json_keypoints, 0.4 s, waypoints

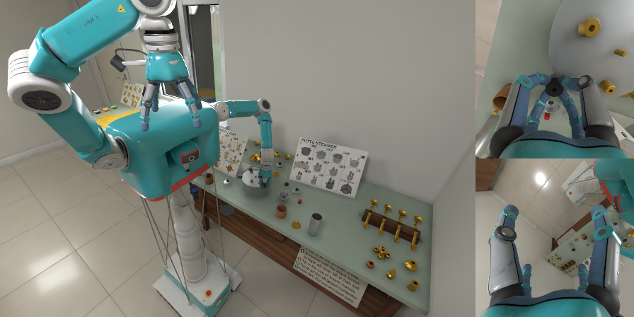R 364 -210 787, 0 0 -100, 0 100 0, 126, tips 0 -73 123, 72 0 123, 0 72 123, -72 0 123. L 252 421 111, 0 0 -100, -98 18 0, 20, tips 0 16 123, 18 0 122, 0 -17 122, -16 0 122. Base. Camera 753 -483 970, -51 66 -55, 79 61 0
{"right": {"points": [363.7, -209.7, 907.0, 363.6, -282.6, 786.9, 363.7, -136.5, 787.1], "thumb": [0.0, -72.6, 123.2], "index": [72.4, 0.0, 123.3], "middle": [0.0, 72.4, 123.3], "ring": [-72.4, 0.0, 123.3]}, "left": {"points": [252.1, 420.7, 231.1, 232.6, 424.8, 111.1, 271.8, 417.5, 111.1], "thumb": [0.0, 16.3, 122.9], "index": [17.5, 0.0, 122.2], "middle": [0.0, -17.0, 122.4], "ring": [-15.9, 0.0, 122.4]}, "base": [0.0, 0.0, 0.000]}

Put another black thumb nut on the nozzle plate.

{"right": {"points": [364.8, -209.6, 906.8, 364.6, -282.4, 786.7, 364.7, -136.3, 786.9], "thumb": [0.0, -72.5, 123.2], "index": [72.3, 0.0, 123.3], "middle": [0.0, 72.3, 123.3], "ring": [-72.3, 0.0, 123.3]}, "left": {"points": [253.5, 419.5, 229.0, 231.1, 423.8, 108.9, 277.1, 415.2, 109.1], "thumb": [0.0, 20.7, 123.2], "index": [21.3, 0.0, 122.6], "middle": [0.0, -20.7, 122.8], "ring": [-20.2, 0.0, 123.0]}}
